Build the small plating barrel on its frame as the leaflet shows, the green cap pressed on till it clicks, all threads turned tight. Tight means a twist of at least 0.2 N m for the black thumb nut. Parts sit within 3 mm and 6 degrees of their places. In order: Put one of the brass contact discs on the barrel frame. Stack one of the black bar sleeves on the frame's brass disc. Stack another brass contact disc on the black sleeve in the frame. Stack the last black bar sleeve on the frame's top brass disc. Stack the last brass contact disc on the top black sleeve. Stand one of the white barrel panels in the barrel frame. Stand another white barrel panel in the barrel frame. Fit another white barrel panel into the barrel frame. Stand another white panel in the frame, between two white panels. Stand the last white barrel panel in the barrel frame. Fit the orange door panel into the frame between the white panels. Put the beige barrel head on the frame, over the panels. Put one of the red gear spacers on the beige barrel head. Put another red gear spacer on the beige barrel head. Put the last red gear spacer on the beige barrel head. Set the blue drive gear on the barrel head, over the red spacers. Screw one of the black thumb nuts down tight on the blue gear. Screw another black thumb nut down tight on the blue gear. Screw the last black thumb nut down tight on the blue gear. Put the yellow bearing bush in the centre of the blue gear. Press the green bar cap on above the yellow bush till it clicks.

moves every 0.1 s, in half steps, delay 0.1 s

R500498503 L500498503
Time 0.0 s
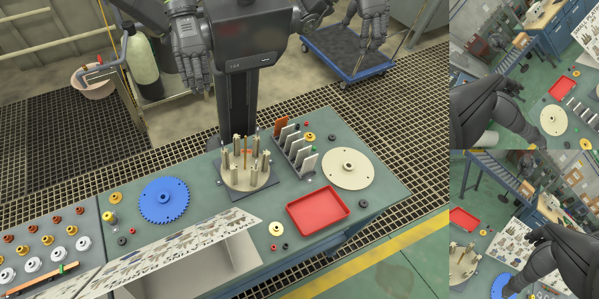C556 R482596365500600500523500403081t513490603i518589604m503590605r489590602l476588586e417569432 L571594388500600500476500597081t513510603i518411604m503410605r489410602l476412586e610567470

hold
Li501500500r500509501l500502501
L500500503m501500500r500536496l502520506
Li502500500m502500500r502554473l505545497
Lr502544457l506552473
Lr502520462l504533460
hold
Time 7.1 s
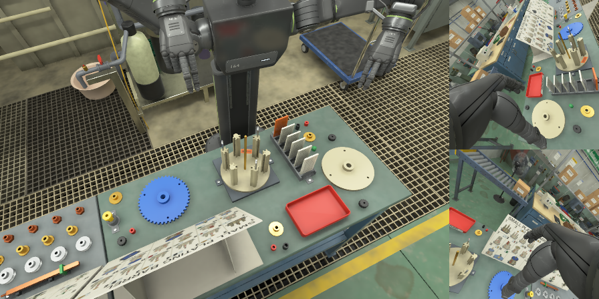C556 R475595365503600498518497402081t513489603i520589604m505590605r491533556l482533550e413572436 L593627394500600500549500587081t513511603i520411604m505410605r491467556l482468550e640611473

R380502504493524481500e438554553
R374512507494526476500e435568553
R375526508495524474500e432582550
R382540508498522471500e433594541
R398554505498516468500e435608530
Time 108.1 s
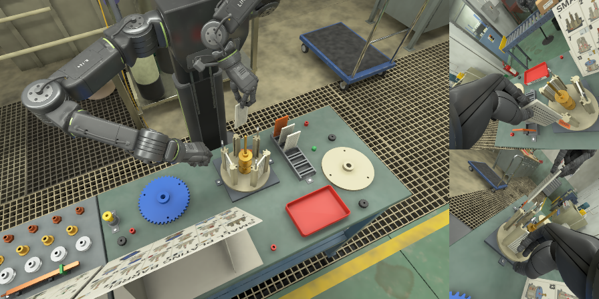C556 R472669353503600502590496543017t513524604i520554606m505554605r492534555l482533550e384616369 L504641383501600500425501566002t512469605i520457606m506454605r492465551l482466546e543551428

L453526443500486503500e471566434
L472514461
hold
R501498504
hold
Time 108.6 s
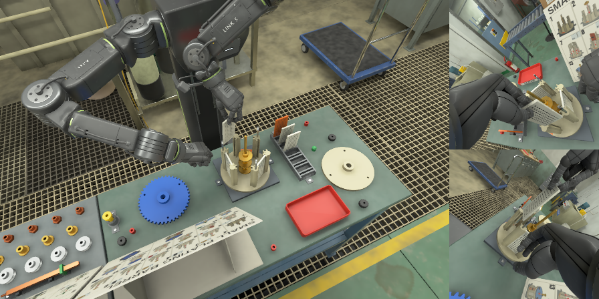C556 R472669353503600502590496543017t513524604i520554606m505554605r492534555l482533550e384616369 L496646374500600501420500560002t512469604i520457606m506454605r492465551l482466546e537563414

hold
hold
hold
L501498502499494498500
L501498502498488497500e476494501
L501500502496484495500
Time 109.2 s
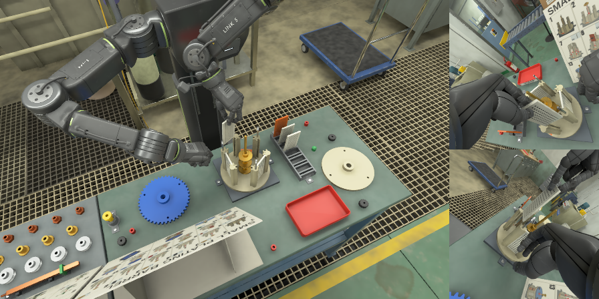C556 R472669353503600502590496543017t513524604i520554606m505554605r492534555l482533550e384616369 L496646373500600500419500559002t512469604i520457606m506454605r492465551l482466546e536563414

L500500503497482492500e458488505
L499500506497482492500e456488506
L501500504498482494500
L501502504e470494503
L501504504
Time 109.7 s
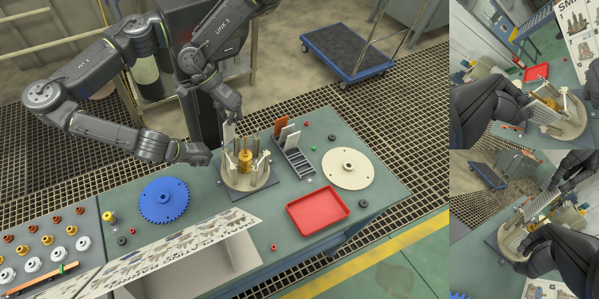C556 R472669353503600502590496543017t513524604i520554606m505554605r492534555l482533550e384616369 L496646373504600499413505549002t512469604i520457606m506454605r492465551l482466546e529561415

L501508502
L501510502
L501512502
L502512503e500514490
L501512504e501514489
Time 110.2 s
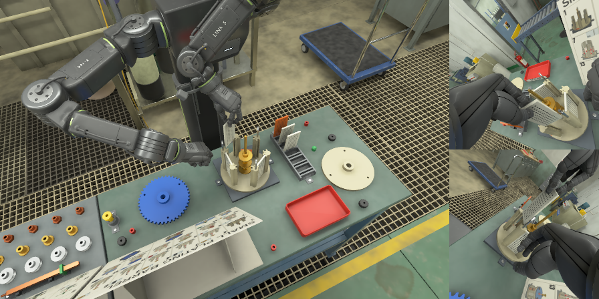C556 R472669353503600502590496543017t513524604i520554606m505554605r492534555l482533550e384616369 L496648373505600499412505547002t512469604i520457606m506454605r492465551l482466546e527561415

L501512504e501514489
Le500510493
hold
hold
hold
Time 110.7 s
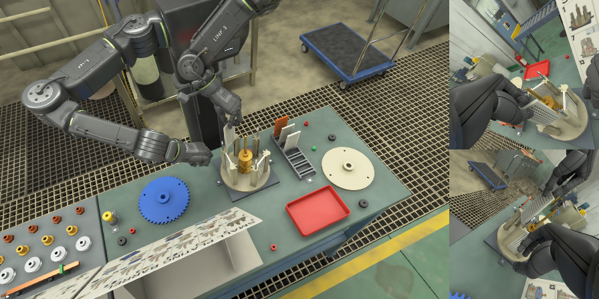C556 R472669353503600502590496543017t513524604i520554606m505554605r492534555l482533550e384616369 L496650373505600499412505547002t512469604i520456606m506454605r492465551l482466546e527563414

L502510503
L502522503e499520486
L502538503e500532477
L500548503e499540473
L501562502e497550467
L500572503e495560464
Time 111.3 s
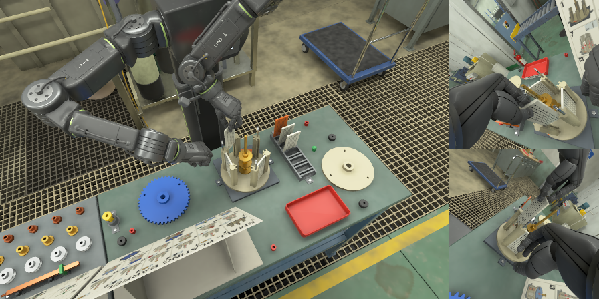C556 R472669353503600502590496543017t513524604i520554606m505554605r492534555l482533550e384616369 L496655373505600499412505547002t512469604i520456606m506454605r492465551l482466546e528567411

L501582504e496568462
L501584504e495570464
L501574504e495562471
L501556504e496548478
L500536503e497532487
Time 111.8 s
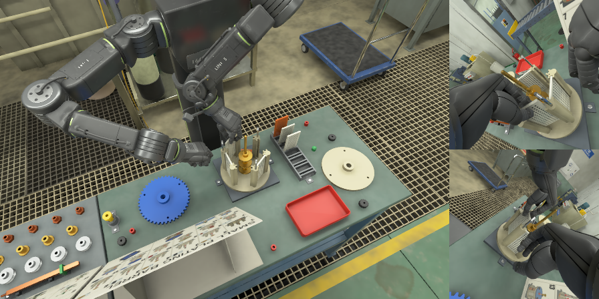C556 R472669353503600502590496543017t513524604i520554606m505554605r492534555l482533550e384616369 L496670373505600499412505547002t512469604i520456606m506454605r492465551l482466546e527579404

L502522503e498524491
L502514503
Lt502496499m499502499
L500504503t501499500m500501500
L500502503t500501500i500499500m500499500
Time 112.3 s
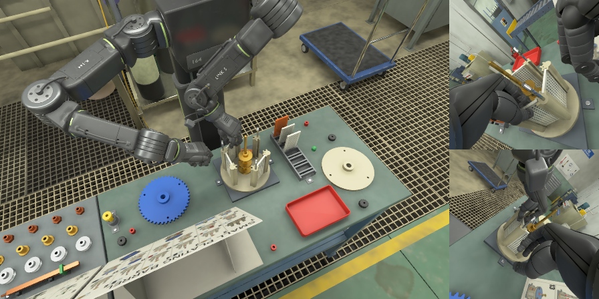C556 R472669353503600502590496543017t513524604i520554606m505554605r492534555l482533550e384616369 L496675373505600499412505547002t512469604i520456606m505454605r492465551l482466546e527583403

L500502503t500501500i500498501
Lt500501500i500497501m500497500
Lt500502500i500494501m500497500
Lt500505500i500491501m500495500r500500501l500500501
Lt500503500i500491500m500497500r500500502
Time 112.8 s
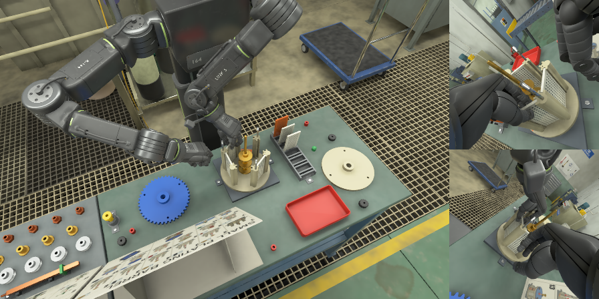C556 R472669353503600502590496543017t513524604i520554606m505554605r492534555l482533550e384616369 L496676373505600499412505547007t512472605i520453607m506451605r492465551l482466546e527583402

Lt500501500i500495499r500501503
Li500498498l500500501
L501496502r500501502l500500501
L502480503i500500499r500500502l500501503
R501496504500498500500 L502458503t501501500i500498500m500497501e501470512
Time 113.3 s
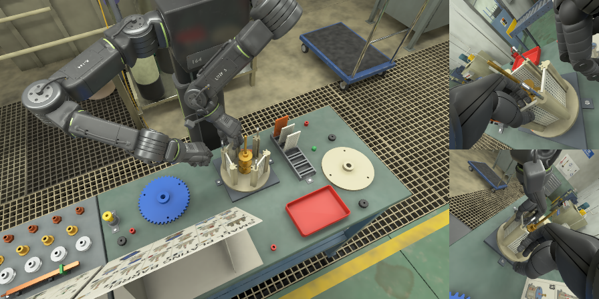C556 R472669353503600502590496543017t513524604i520554606m505554605r492534555l482533550e384616369 L496676373505600499412505547014t512474605i519448606m506448605r492466554l482466547e527583402

R499488511499494498500 L501428504e501444524
R495476519497488500500 L502402503m500498500e504422538
R496460534496478498500 L510382503500508500500t500501500e522412549
R498448547493470498500 L522372506500518500500
R512440561492462496500 L550380509501526502500
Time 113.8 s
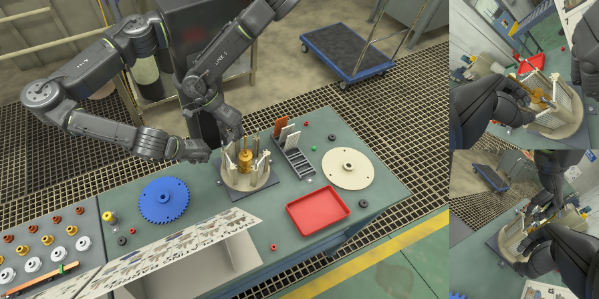C556 R471666356504600501587496549017t513524604i520554606m505554605r492534555l482533550e383615369 L497660373505600498413505549017t513475605i519446606m506446605r492466555l482467550e530569410

R526440573492456496500 L578398513501530502500
R545450579492452496500 L609428514501532502500e609436580
R560462580494450495500 L633452516501532502500e611442591
R571474579494450495500 L645476517501534502500e619460595
R579484576494450492500 L650492521501534502500e630486594
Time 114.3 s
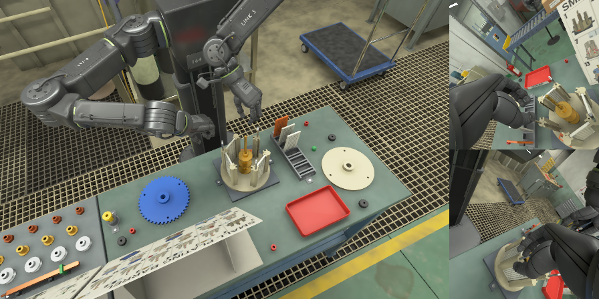C556 R477656368507600497571497571017t513524604i520554606m505554605r492534555l482533550e387613365 L512644375503600498423504564017t513476605i519446606m506446605r492466555l482467550e547558422

R587492570494452492500 L651506522501534502500e640514594
R590500564494452492500 L651514522501534502500e659550597
R594506559495452491500 L650518521502536503500e670588606
R594512556495450491500 L650522521502536503500e669620617
R596516552495450491500 L647520520503534500500e648632626
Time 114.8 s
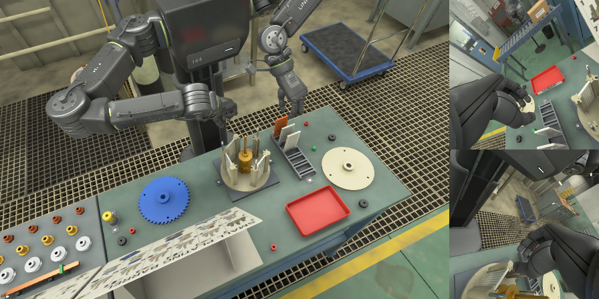C556 R494655381513599496543498590017t513524604i520554606m505554605r492534555l482533550e407614356 L541644378501600499441502581017t513476605i519446606m506446605r492466555l482467550e575561441

R596518549497450490500 L637516521502530499500e617634625
R597520544496452488500 L615508518502524499500e582616606
R596522539497452487500e628516499 L588502513500518500500e552588584
R597526534497452487500e629502507 L555498508500512500500e528554552
R598528528499452488500e629486514 L526498505
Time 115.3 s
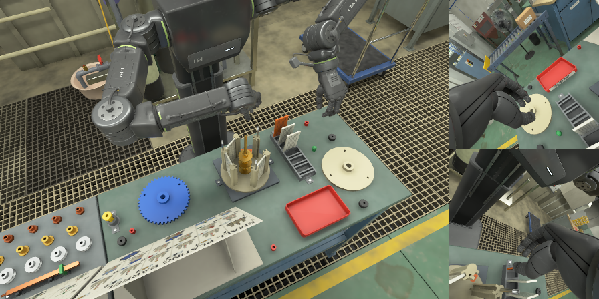C556 R513659390520598499511499599017t513524604i520554606m505554605r492534555l482533550e433617352 L566647381500600500458500591017t513476605i519446606m506446605r492466555l482467550e598585464

R599530520499452488500e628478522 L510498503
R598530515499452488500e631478533
R595530508499454488500e618486538
R585528502500458490500e613490544
R572526498501466492500e593488542
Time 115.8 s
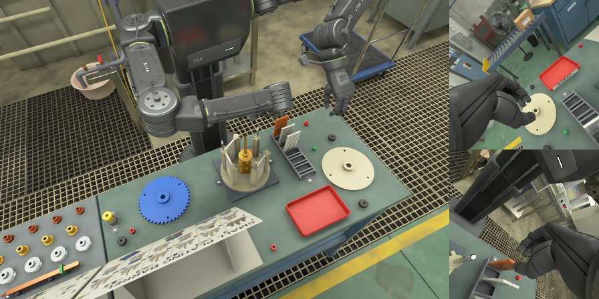C556 R535665395526596508475499597017t513524604i520554606m505554605r492534555l482533550e463615358 L570647381500600500460500592017t513476605i519446606m506446605r492466555l482467550e600588467

R555518493501474492500e575484538
R534512494500484493500
R515502496499492496500
R502502499
hold
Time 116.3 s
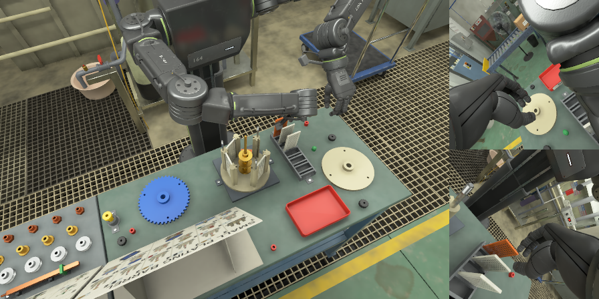C556 R544668394528595513461499592017t513524604i520554606m505554605r492534555l482533550e472612363 L570647381500600500460500592017t513476605i519446606m506446605r492466555l482467550e600587467

hold
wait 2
L496498501
L494498499
R494498499
L494498499
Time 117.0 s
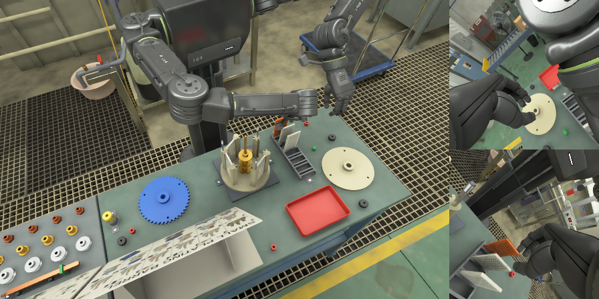C556 R545668394528595513460500592017t513524604i520554606m505554605r492534555l482533550e472612363 L570647381500600500460500592017t513476605i519446606m506446605r492466555l482467550e600587467

L496498501
hold
hold
R502504499
R504512499
R506522498
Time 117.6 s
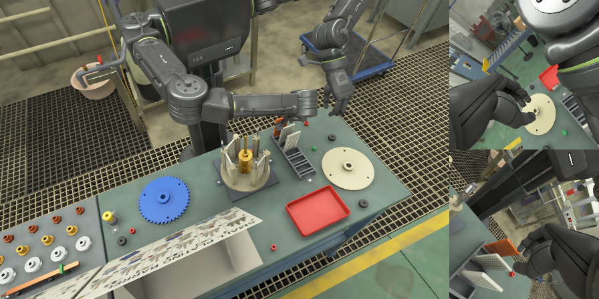C556 R545669393528595513460500592017t513524604i520554606m505554605r492534555l482533550e472612363 L570647381500600500460500592017t513476605i519446606m506446605r492466555l482467550e600587466

R506528498
R503528498
R499528498
R497530500
R497536502e502532506
